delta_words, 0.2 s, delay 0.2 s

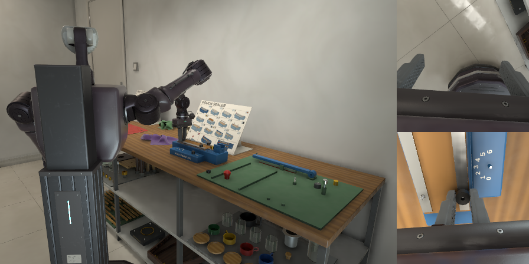R -86 392 1458, 0 100 0, -69 0 -72, 20. L -639 589 1470, 0 100 0, 100 0 7, 110. Base. Camera 1237, 0 23 97, 100 -2 0

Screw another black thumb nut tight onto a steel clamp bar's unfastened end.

R right 0 cw 48 close 20 L right 0 tipaway 0 B500500500
